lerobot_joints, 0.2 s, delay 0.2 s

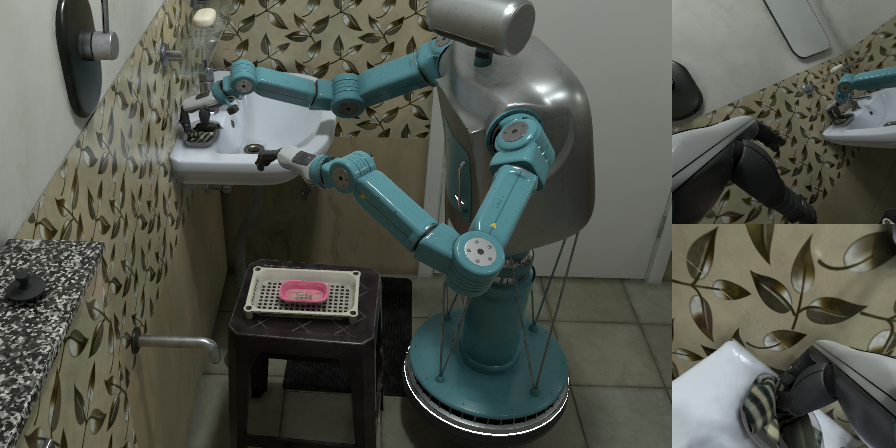R joints 69 21 -17 59 10 -63 21, 770 -365 847, 22 -7 -97, 93 -28 23, 0, tips 14 36 125, 21 49 125, 4 48 125. L joints 72 55 -47 115 74 -41 19, 575 126 988, 25 -51 -82, -70 49 -52, 91, tips 15 6 124, 21 -100 126, 4 -100 126. Torso joints 186. Base. Camera 707 1509 1849, -14 -81 -58, -99 17 1
{"right_j1.pos": 68.8, "right_j2.pos": 20.7, "right_j3.pos": -16.6, "right_j4.pos": 59.3, "right_j5.pos": 10.3, "right_j6.pos": -62.8, "right_j7.pos": 20.7, "right_grip.pos": 0, "right_thumb_x.pos": 14.2, "right_thumb_y.pos": 36.0, "right_thumb_z.pos": 125.2, "right_index_x.pos": 21.3, "right_index_y.pos": 49.3, "right_index_z.pos": 125.3, "right_middle_x.pos": 4.1, "right_middle_y.pos": 48.5, "right_middle_z.pos": 125.2, "left_j1.pos": 71.6, "left_j2.pos": 54.7, "left_j3.pos": -47.3, "left_j4.pos": 115.4, "left_j5.pos": 74.4, "left_j6.pos": -41.5, "left_j7.pos": 19.5, "left_grip.pos": 95, "left_thumb_x.pos": 14.6, "left_thumb_y.pos": 6.1, "left_thumb_z.pos": 124.5, "left_index_x.pos": 20.9, "left_index_y.pos": -99.6, "left_index_z.pos": 125.8, "left_middle_x.pos": 4.0, "left_middle_y.pos": -99.7, "left_middle_z.pos": 125.7, "t1.pos": 185.6, "forward.pos": 0.0, "left.pos": 0.0, "turn_left.pos": 0.0}

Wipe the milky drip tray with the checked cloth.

{"right_j1.pos": 63.1, "right_j2.pos": 27.4, "right_j3.pos": -12.6, "right_j4.pos": 66.5, "right_j5.pos": 15.9, "right_j6.pos": -64.1, "right_j7.pos": 16.7, "right_grip.pos": 0, "right_thumb_x.pos": 19.3, "right_thumb_y.pos": 72.9, "right_thumb_z.pos": 107.4, "right_index_x.pos": 18.1, "right_index_y.pos": 24.9, "right_index_z.pos": 112.5, "right_middle_x.pos": 5.2, "right_middle_y.pos": 38.0, "right_middle_z.pos": 119.4, "left_j1.pos": 71.6, "left_j2.pos": 54.6, "left_j3.pos": -47.3, "left_j4.pos": 115.3, "left_j5.pos": 74.4, "left_j6.pos": -41.5, "left_j7.pos": 19.4, "left_grip.pos": 94, "left_thumb_x.pos": 14.6, "left_thumb_y.pos": 5.3, "left_thumb_z.pos": 124.5, "left_index_x.pos": 20.8, "left_index_y.pos": -98.9, "left_index_z.pos": 125.8, "left_middle_x.pos": 4.0, "left_middle_y.pos": -99.9, "left_middle_z.pos": 125.7, "t1.pos": 185.4, "forward.pos": 0.0, "left.pos": -0.2, "turn_left.pos": 0.0}
